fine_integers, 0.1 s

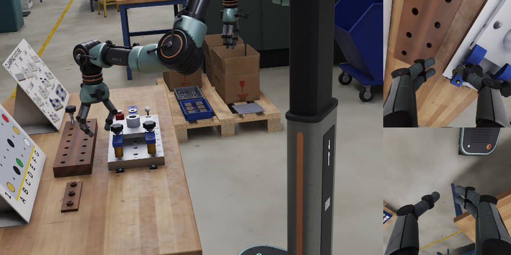R 371 -368 164, 0 0 -100, -8 100 0, 28, tips 0 -23 145, 12 22 146, -12 22 146. L 402 435 84, 1 0 -100, -44 -90 0, 40, tips 0 26 144, 12 -31 147, -12 -31 147. Base. Camera -705 1591 692, 51 -77 -37, -84 -53 -6
37084,-36753,16413,1206,-31357,-12,2843,0,-2311,14514,1151,2235,14650,-1152,2249,14640,40237,43503,8375,-30591,7106,-162,4014,0,2646,14437,1152,-3096,14665,-1151,-3061,14657,0,0,0

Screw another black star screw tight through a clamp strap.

37183,-36965,16288,1205,-31350,-57,2838,0,-2321,14512,1152,2243,14644,-1151,2258,14635,39959,40616,8239,-30581,6987,-149,4354,0,3046,14537,1151,-3104,14659,-1152,-3069,14651,50,-15,-6
